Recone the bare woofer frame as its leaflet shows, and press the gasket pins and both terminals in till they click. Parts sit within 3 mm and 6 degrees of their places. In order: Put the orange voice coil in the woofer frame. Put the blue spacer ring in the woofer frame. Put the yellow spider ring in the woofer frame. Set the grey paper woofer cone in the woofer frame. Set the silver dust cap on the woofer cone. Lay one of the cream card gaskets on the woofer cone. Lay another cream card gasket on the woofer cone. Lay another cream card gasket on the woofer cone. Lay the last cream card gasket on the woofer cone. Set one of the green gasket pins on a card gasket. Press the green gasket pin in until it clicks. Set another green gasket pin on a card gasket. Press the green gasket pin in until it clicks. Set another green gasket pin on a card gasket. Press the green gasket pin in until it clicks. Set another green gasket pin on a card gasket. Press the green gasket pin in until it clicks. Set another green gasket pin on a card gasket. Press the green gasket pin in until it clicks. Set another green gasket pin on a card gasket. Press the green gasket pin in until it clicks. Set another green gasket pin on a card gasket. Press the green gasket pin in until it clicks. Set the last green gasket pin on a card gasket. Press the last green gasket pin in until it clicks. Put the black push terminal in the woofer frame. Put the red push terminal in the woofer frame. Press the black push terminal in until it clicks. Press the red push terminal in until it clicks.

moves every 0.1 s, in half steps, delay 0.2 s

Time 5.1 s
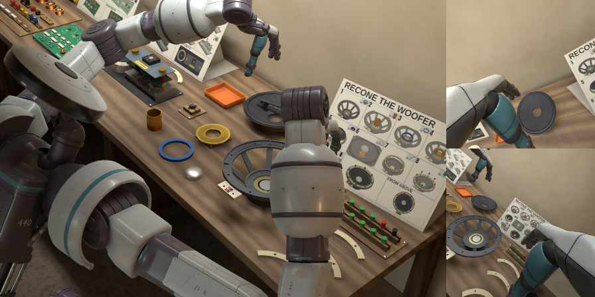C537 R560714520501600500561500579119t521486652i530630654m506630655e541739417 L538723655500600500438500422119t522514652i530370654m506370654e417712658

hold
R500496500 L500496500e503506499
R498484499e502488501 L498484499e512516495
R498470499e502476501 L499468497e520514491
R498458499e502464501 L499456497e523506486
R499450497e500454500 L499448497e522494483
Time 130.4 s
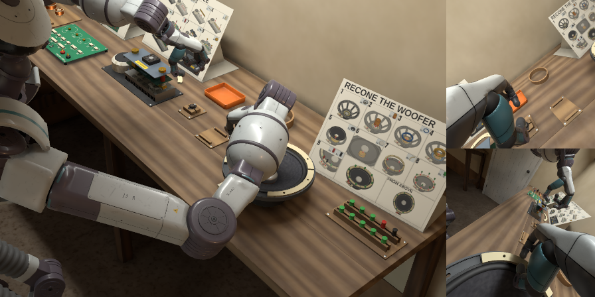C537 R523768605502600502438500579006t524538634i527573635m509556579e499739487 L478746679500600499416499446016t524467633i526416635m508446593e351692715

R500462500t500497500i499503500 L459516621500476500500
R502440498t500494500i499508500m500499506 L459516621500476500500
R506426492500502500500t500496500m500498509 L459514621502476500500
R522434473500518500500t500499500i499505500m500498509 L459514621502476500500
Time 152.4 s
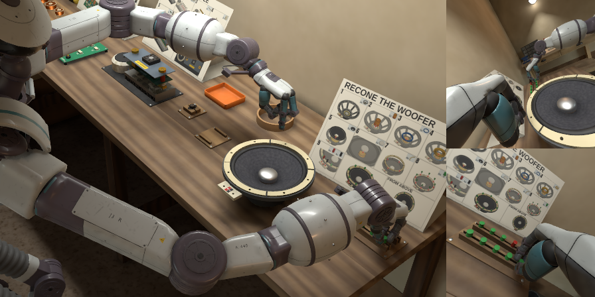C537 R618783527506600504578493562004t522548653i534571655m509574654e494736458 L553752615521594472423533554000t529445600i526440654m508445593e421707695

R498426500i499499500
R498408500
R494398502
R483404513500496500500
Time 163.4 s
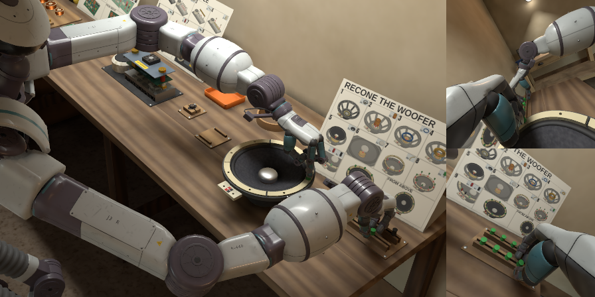C537 R612783535506600505577493563018t522538653i534577654m509577654e493738457 L569758566521594472423534554000t529445600i525438654m508445593e450704667

L500516504i501506498
L500508502
L500496502
L502482502e498484502
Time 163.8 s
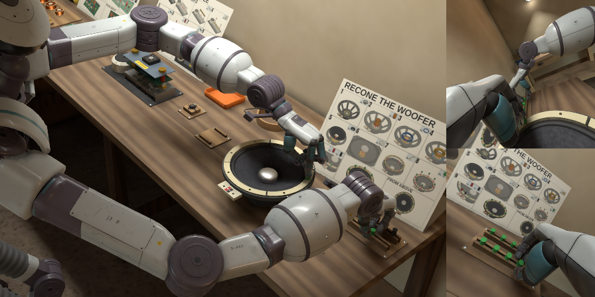C537 R612783535506600505577493563018t522538653i534577654m509577654e493738457 L569758566521594472423534554000t529446600i526441654m508445593e450703667

L500472502e502478500
L500466502i500501500e498480502
L500476502i500499500e498488502
hold
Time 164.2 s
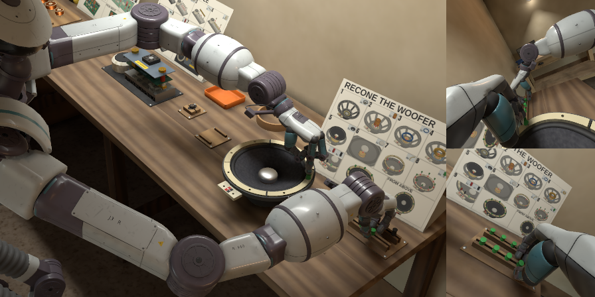C537 R612784535505600505577493563018t522538653i534577654m509577654e493738457 L569755567521594473423533554000t529446600i526442653m508445593e450701668

Li500499500
L500500500
hold
Li500499501
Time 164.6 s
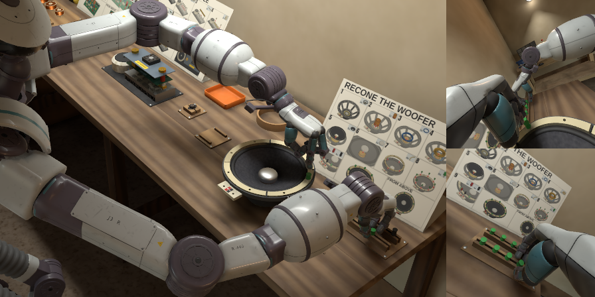C537 R612783535505600505577493563018t522538653i534577654m509577654e493738457 L569752567521594473423533554000t529446600i526441653m508445593e450699668

L500508502
L502520508
L504524508
L502518506i500501500
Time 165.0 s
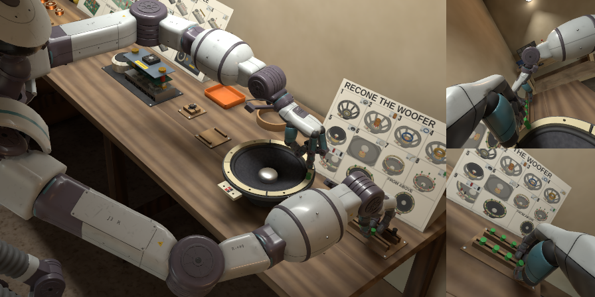C537 R612783535505600505577493563018t522538653i534577654m509577654e493738457 L569752567521594473423533554000t529445600i526440654m508445593e450700668

L500514500
L498514500i500501500
L500512500
L500512500
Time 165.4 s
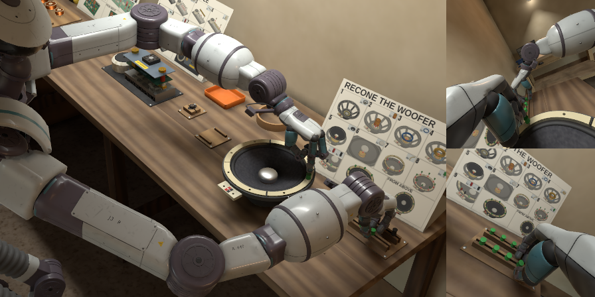C537 R612783535505600505577493563018t522538653i534577654m509577654e493738457 L569756568521594473423533554000t529445600i526440654m508445593e450702668

L500512500
L500516500
L500522500
L500526500
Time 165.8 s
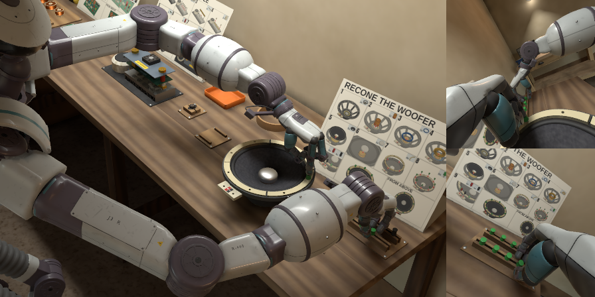C537 R612783535505600505577493563018t522538653i534577654m509577654e493738457 L569757568521594472423533554000t529445600i526439654m508445593e450703668

Li500503499
Li500504499
L500524502i500505498
Li501506498
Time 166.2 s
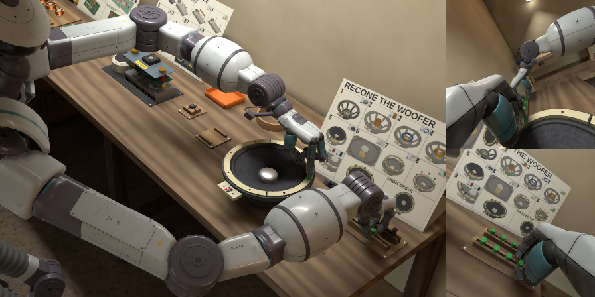C537 R612783535506600505577493563018t522538653i534577654m509577654e493738457 L569758568522593472423534554000t529445600i526437655m508445593e450704668

Li501506498
L498524504e500500500
L494524508e496500504
L495524510e496502504
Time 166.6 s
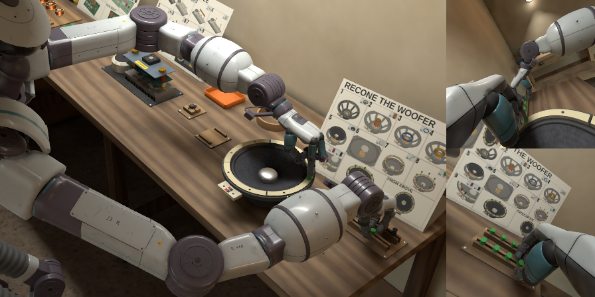C537 R612783535506600505577493563018t522538653i534577654m509577654e493738457 L569758568522593472423534554000t529445600i525437655m508445593e450704668

hold
hold
Li501509497
hold
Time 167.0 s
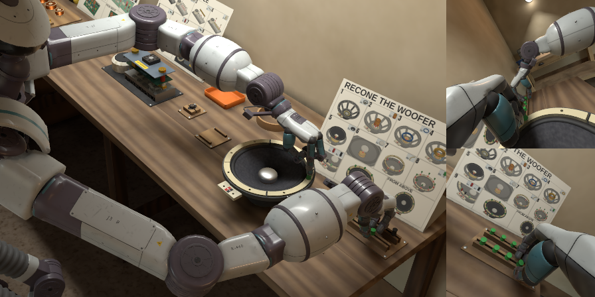C537 R612783535506600505577493563018t522538653i534577654m509577654e493738457 L569758569522593472423535554000t529445600i525435655m508445593e449703669

L500524504
L500526504i501510497
Li502510497
Li502512496
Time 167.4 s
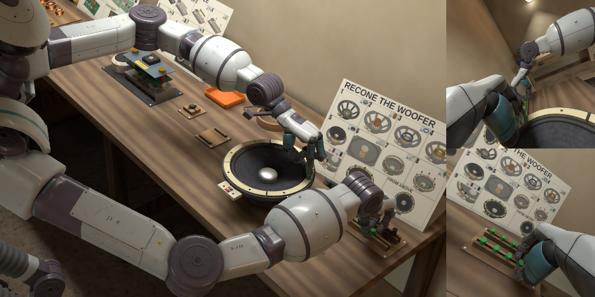C537 R612783535506600505577493563018t522538653i534577654m509577654e493738457 L569758569522593471423535554000t529445600i525436655m508445593e449704669

Li502511496
Li502511496
L498518504
hold
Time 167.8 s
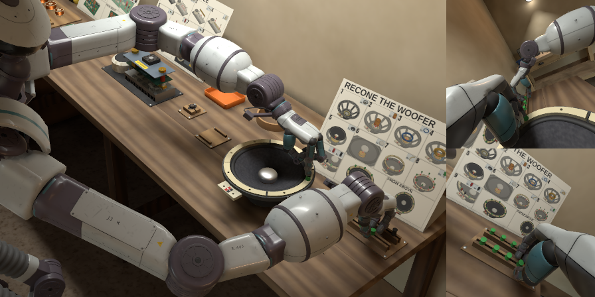C537 R612783535505600505577493563018t522538653i534577654m509577654e493738457 L569759569522593472423534554000t529446600i526439654m508445593e449704669

hold
R500502502 L498500502
R498502502 L498478500
Rt500504500i500497500m500496500 L498462506i501509497
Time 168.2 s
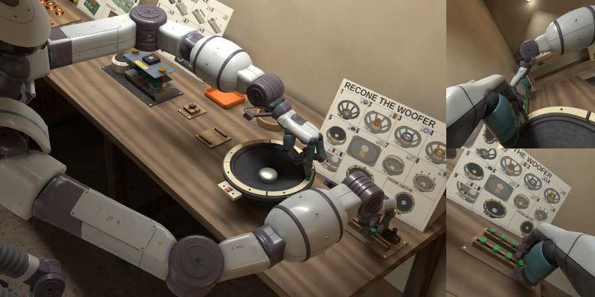C537 R612783535505600505577493563018t522538653i534577654m509577654e493738457 L569759569522594472423534554000t529446600i526440654m508445593e449704669

L493456518i500501500e491476513
R498500498t500504500i500496500m500495500 L481472545i499497501e472486534
R498500500t500504500i500496500m500500501 L468490576i499497501e451500555
Rt499504500m500501500 L460502605i500498501e440512566
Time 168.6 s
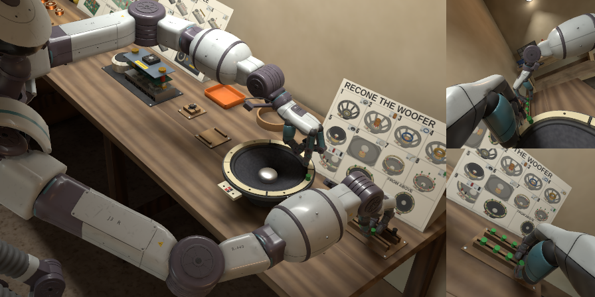C537 R612783535505600505577493563012t522542653i534574654m509574654e493738457 L568751572521594473423533554000t529446600i527445652m508445593e448700670

Rt499504500i500496500 L455500615i500499500e426516573
Rt500504500i500496500 L451500619i500498501e424520569
Rt500499500i500496500 L451502619i500501500e420520565
R500486498i499495500 L453498619i500499500e419518559
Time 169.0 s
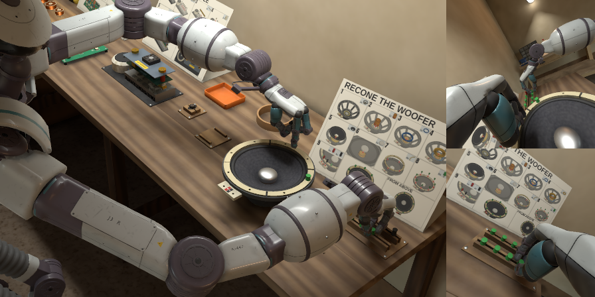C537 R611783535505600505577493563006t521546653i534570654m509574654e493738457 L559751593521594473423533554000t529445600i526441653m508445593e436701683

R500466500t500502500i499500500m500499500 L453502619e421520553
R500440500t501507498i499499499m500497499 L455500611e429518544
R500424500t501506498i500501499m500498499 L460502599i499499500e436514536
R498406502t500505498i500499499m500497499 L470506572
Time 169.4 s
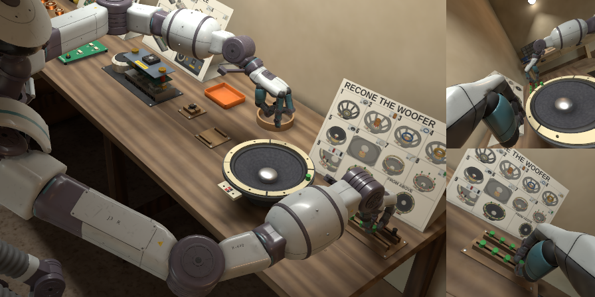C537 R611779535506600505577493563005t521545654i533567655m509574655e493736456 L549751618522594473423533554000t529446600i526441653m508445593e419705696

R496394506t500505499i500498500e514450497 L483506545
R485404519500496500500i499497499 L493508518
R472422538500490500500m499496498 L498504506
R456452561498482502500t500506498
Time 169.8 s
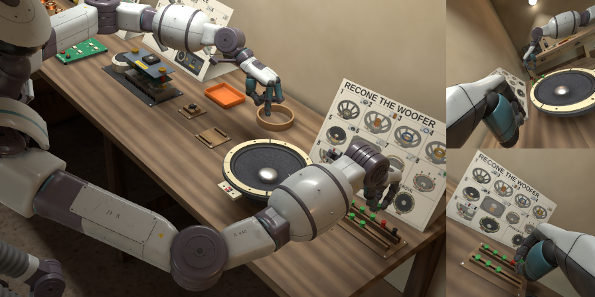C537 R611758536506600505577492563003t522548653i534567654m509574655e495729455 L544752632521594473423533554000t529446600i526441653m508445593e408708702

R443474580498474502500m500495498
R431492592500470500500t500507498
R426498597500468500500t500507498m500495498e505508524
R424500599500468502500e506506530
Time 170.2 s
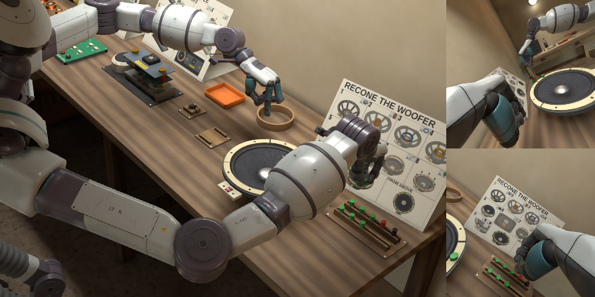C537 R600749550505600505567493574002t522548653i533566653m509574654e497725457 L544752632521594473423533554000t529446600i526441653m508445593e408708702

R424500601502468502500t499507498e508508538
R424502601500468502500e507512542
R426504599500470502500e509510548
R437512584500474502500
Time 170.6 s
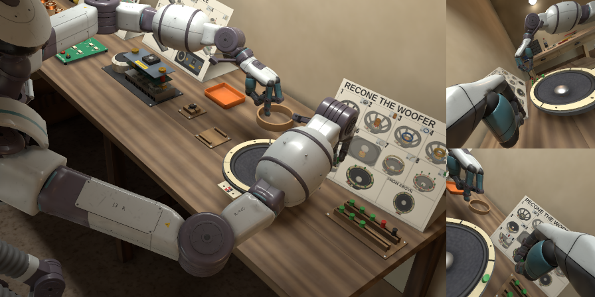C537 R582749573504600506546493589001t522548653i533566654m509574654e499728466 L544752632521594473423533554000t529446600i526441653m508445593e408708702

R454526561500480502500
R474536534502488502500
R489534513
R498524502
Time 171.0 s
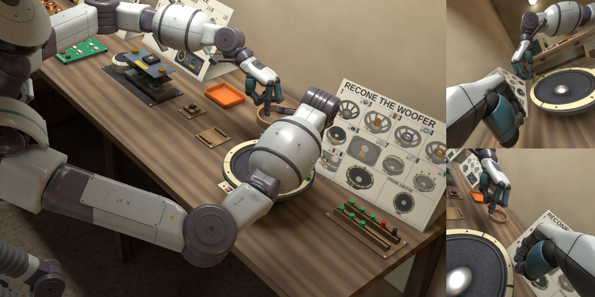C537 R572752587503600506533494594001t522548653i533566654m509574654e500730472 L544752632521594473423533554000t529446600i526441653m508445593e408708702

hold
hold
hold
hold
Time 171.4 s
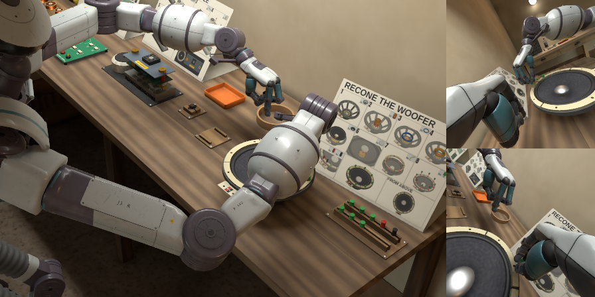C537 R572756588502600507532493594001t522548653i533566653m509574654e499733473 L544752632521594473423533554000t529446600i526441653m508445593e408708702

hold
hold
R498498498
hold
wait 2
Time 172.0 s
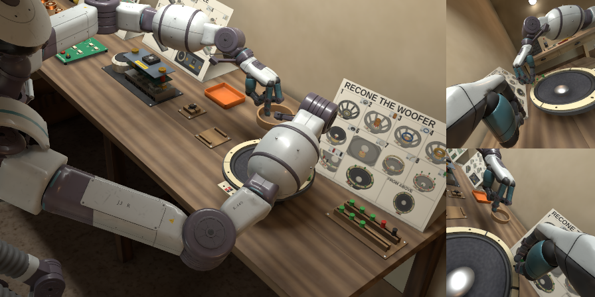C537 R572756588502600507532493594001t522548653i533566654m509574654e499733473 L544752632521594473423533554000t529446600i526441653m508445593e408708702

R500502500
R496504504498500500500
R494508504
R496510504498500498500
R498512500
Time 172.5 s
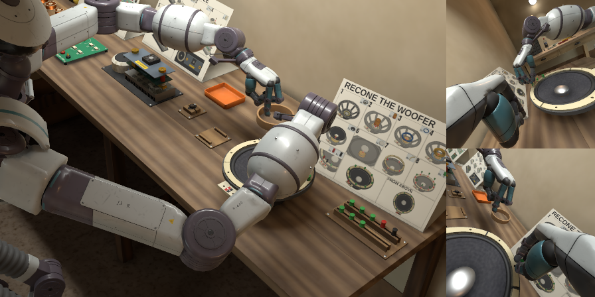C537 R571757588502600506532493594001t522548653i533566653m509574654e499733473 L544752632521594473423533554000t529446600i526441653m508445593e408708702

R500510500
R500512498t498507498i500499500m500494498
R500512500
R500514500
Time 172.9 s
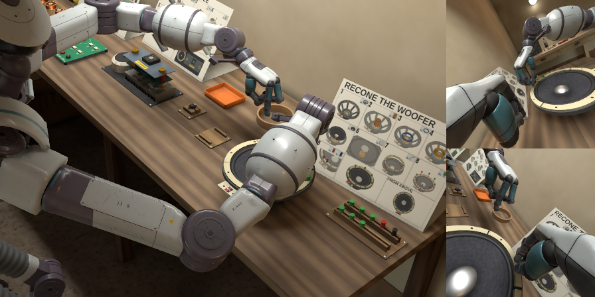C537 R571759588503600505532494595001t522548653i533566653m509574654e499734473 L544752632521594473423533554000t529446600i526441653m508445593e408708702

R500518500
R500520500
hold
R500510500
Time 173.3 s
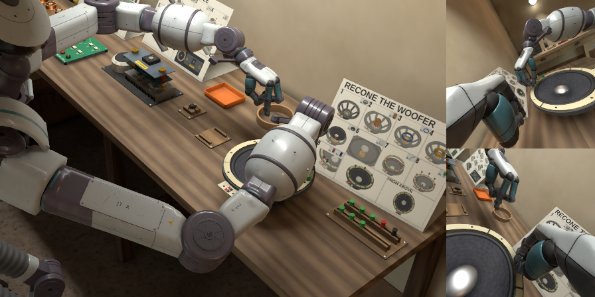C537 R571760588503600506532494595001t521549653i533566654m509574654e498735472 L543752632521594473423533554000t529446600i526441653m508445593e408708702

hold
hold
R502502500500500500500
hold
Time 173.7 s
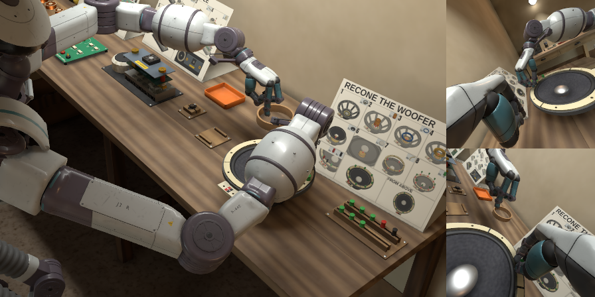C537 R571761588503600506532494595001t521549653i533566654m509574654e498735472 L543752632521594473423533554000t529446600i526441653m508445593e408708702

hold
hold
R500500500
hold
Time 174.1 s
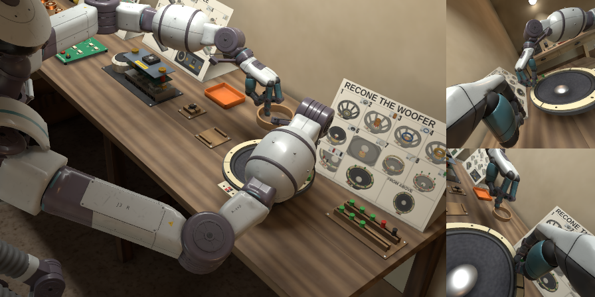C537 R571761588503600506532494595001t521549653i533566654m509574655e498735472 L544752632521594473423533554000t529446600i526441653m508445593e408708702

Rm499493497
hold
hold
R500502500t499503499m500497499
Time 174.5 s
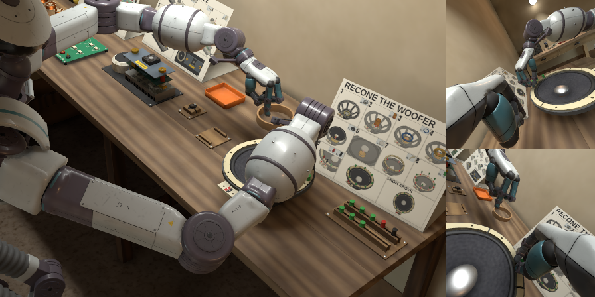C537 R571761588503600506532494595001t521549653i533566654m509574655e498735472 L544752632521594473423533554000t529446600i526441653m508445593e408708702

R500506500t501500500i501500500m501500500
R500508500500500502500t500499500i500501500m500501500
Rt500499500m500501500
Rt500499500i499502500m500501500
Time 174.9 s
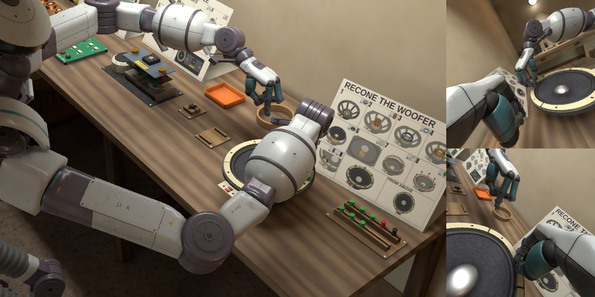C537 R571761588503600506532494595002t521548653i534566654m509575655e498735472 L544752632521594473423533554000t529446600i526441653m508445593e408708702

Rt500499500i500502500m500501500
Rt500494500i500507500m500505500
Rt500490500i500511501m500507500
Rt500492500i500509501m500505500
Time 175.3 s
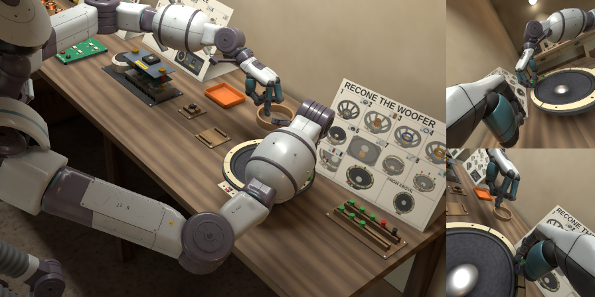C537 R571762588502600506532494595006t521546653i533568654m509577655e498735472 L544752632521594473423533554000t529446600i526441653m508445593e408708702

Ri500504501m500501500
Rm500497500
hold
R500490500m500497500
R500472500m500497500
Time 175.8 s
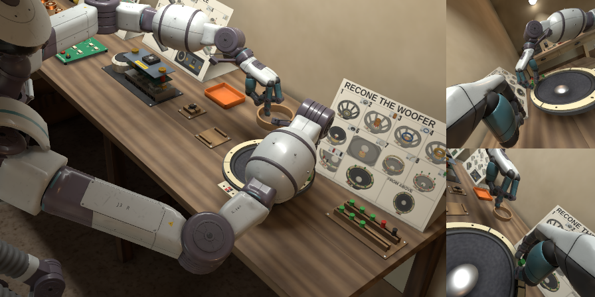C537 R571762588502600506532494595021t521538653i533578655m509581655e498735472 L544752632521594473423533554000t529446600i526441653m508445593e408708702

R500458500 L508500492
R502452498t500501500 L519500475
R511462485500504500500 L533500452
R530478462500514500500 L548500433e560494466
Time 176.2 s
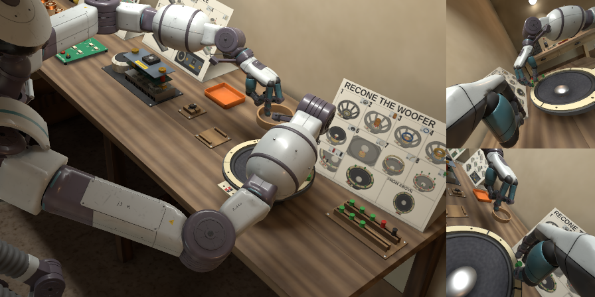C537 R571757588502600506532494595019t521538653i533578655m509577655e499733473 L544752632521594473423533554000t529446600i526441653m508445593e409708702

R548496435500522500500 L559502418e575490455
R565498414500530500500 L565502408e577490449
R572500403500534500500 L566502406e579492443
R576498401500536500500 L568498406e578492437
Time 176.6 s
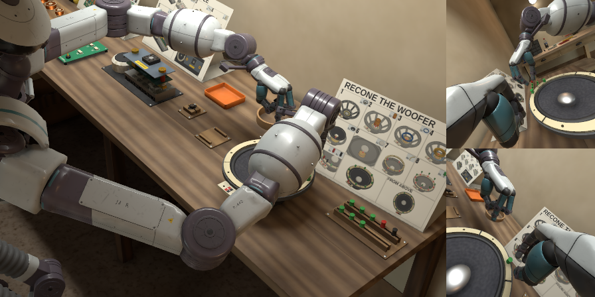C537 R578751579503600505543494590018t521539653i533578655m509577655e498730467 L555752616520594472423533554000t529446600i526441653m508445593e425707692

R574500401500536498500 L561500414e572492438
R574502401502536498500 L552502427e561494444
R569512410500532498500 L537506450e542498459
R556526429500530498500 L520514473e523506477
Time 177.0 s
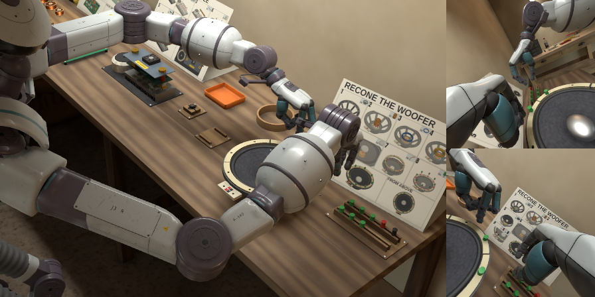C537 R594751557504600505565494576018t521539653i533578655m509577655e497728458 L568752597520594472423532555000t529446600i526441653m508445593e440705679

R539544450500522498500 L508516494500500498500e508508492
R522564471 L500514500
R513580485 L500512500
R506590496e488532497 L500514498
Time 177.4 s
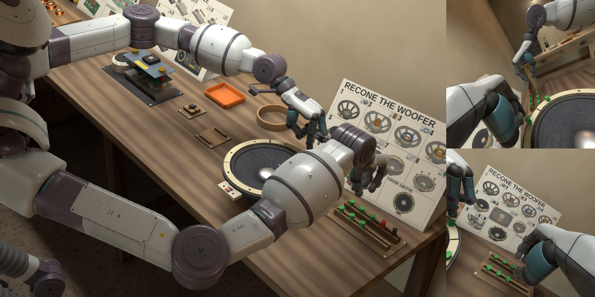C537 R604758543505600505578493563018t521539653i533578655m509577655e495730455 L572755592520594473423533555000t529446600i526441653m508445593e443707676

R502588498 L500518498
R500570500 L500516500
R498552502 L500516502
R498540502 L500522502i500498501
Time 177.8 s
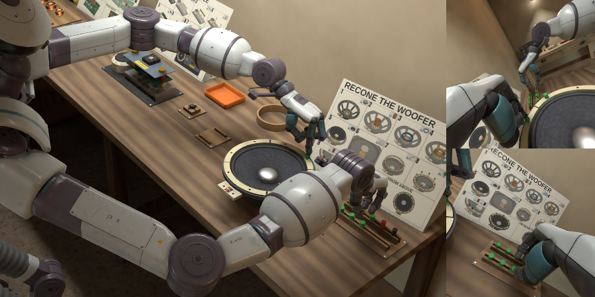C537 R606774542505600504578493563018t521539653i533578655m509577655e493735455 L572757592521594472423533555000t529446600i526441653m508445593e443708676

R502528500 L500524500
R504516500
Li500501500
hold
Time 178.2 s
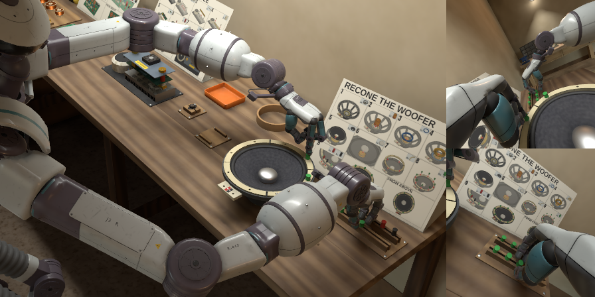C537 R605782542506600504577493563018t521539653i533578655m509577655e492739456 L572758592521594472423534554000t529446600i526439654m508445593e442709676

R500500500
Rt500503500i501496500m500496500 L500502500
Rt500504500i501494500m500494500 L500478500
Rt500504500i500494500 L496462504i500502499e494472508
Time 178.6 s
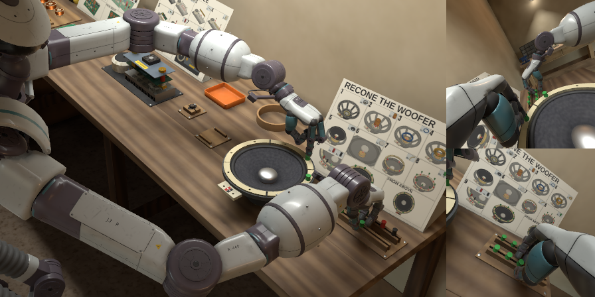C537 R605783542506600504578493563018t521539653i533578655m509577655e492740456 L572759592521594472423533554000t529445600i526440654m508445593e443710676

Rt500504500i500494500m500494500 L485456515
Rt500504500i500494499m500494499 L462470534i500499500
Rt500504500i500493499m500499499 L437486560i500501500
Rt500504500m500500499 L421496579e416496573
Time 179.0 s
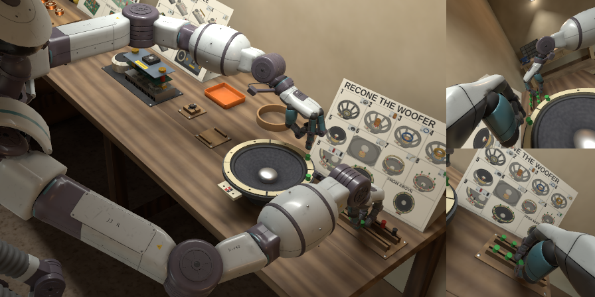C537 R606783542506600504577493563007t521544653i534570655m509571655e492739456 L570752594521594473423533555000t529445600i526441653m508445593e439705680

Rt500501500i499499500m500497499 L409500590i500501500e404500576
R498490500t501505498i499499499m500494498 L403498592i500499500e400500572
R500472498t501506498i499498499 L401502590e396506566
R500446498t501507498i499496499 L403500590e389510561
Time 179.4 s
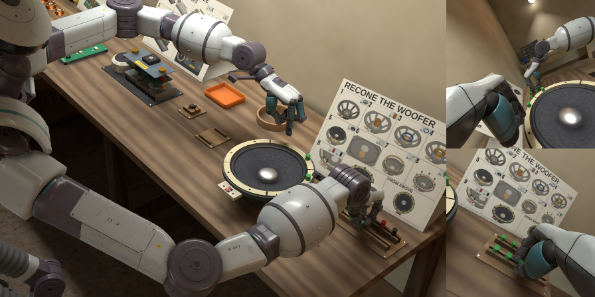C537 R605783542506600504578493563004t521545654i534568655m509571655e492739456 L553751611522594473423533554000t529445600i526440654m508445593e420704696

R500426500i499496499 L403500592e391506553
R498410504m499495498 L407500590e394506544
R496396506i499496498 L413500583e400506536
R489396515500498500500t500506498i499497499 L432504566e421506525
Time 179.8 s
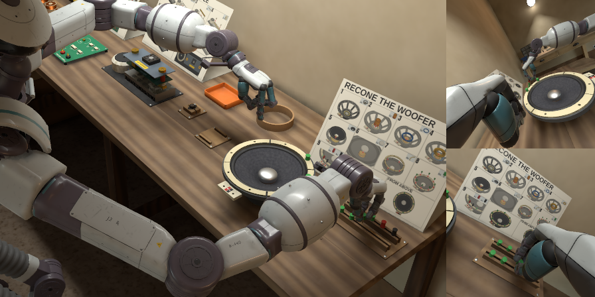C537 R605773542506600504578493563002t522546653i534567655m509570655e493736455 L535751627522594473423533554000t529446600i526441654m508445593e402705705

R476412532500492500500t500507498 L456508543e447504515
R459444555500484502500i499497499m500496499 L477510519
R446470575500474502500 L492506508
R435490590500470502500e508500526
